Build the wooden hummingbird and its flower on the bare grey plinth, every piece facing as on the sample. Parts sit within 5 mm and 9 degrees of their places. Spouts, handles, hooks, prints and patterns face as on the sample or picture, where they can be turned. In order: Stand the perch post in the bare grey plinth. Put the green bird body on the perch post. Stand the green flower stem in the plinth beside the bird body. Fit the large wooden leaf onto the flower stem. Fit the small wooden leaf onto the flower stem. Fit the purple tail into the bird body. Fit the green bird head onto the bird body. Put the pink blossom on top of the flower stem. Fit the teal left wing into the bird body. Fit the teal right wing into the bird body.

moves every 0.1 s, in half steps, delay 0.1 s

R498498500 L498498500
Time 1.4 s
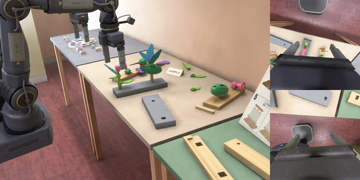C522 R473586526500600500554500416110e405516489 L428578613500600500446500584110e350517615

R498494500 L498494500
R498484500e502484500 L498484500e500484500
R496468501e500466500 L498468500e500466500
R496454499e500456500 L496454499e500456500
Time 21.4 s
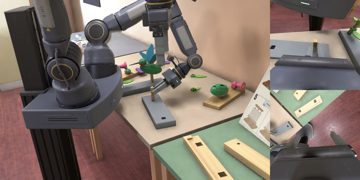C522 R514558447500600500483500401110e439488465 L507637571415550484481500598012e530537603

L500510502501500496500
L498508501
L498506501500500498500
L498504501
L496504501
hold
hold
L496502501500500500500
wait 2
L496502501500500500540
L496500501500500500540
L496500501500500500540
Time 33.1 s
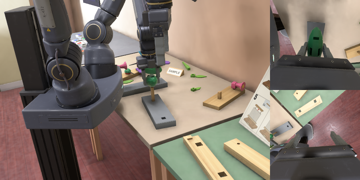C522 R514558447500600500483500401110e439488465 L507626571501600499598499519050e498498607

L498502500
L498504500
L498508500
L498512501
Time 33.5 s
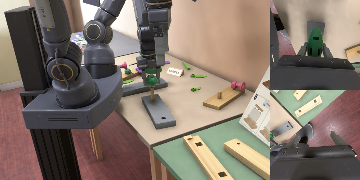C522 R514558447500600500483500401110e439488465 L507626571501600500598499519050e499498606

L500514502
hold
L500514502
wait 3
L500508502
L500500502
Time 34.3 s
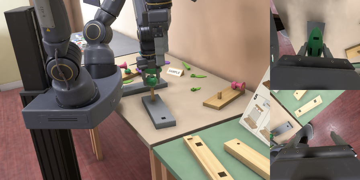C522 R514558447500600500483500401110e439488465 L507626571501600500598499518050e499499606

L500494502
L498488501
hold
hold
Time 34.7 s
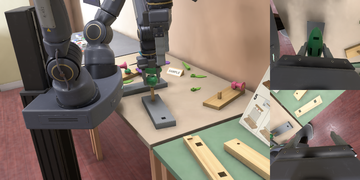C522 R514558447500600500483500401110e439488465 L507625571501600499598499519050e497498608

hold
hold
hold
L497500503498498500500
L497502505499498498500
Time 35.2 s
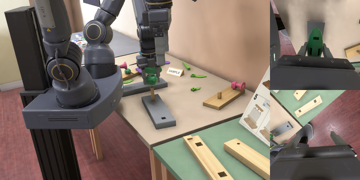C522 R514558447500600500483500401110e439488465 L507625571501600499598499519050e497498608

L497504503
L498506501
hold
L498502500
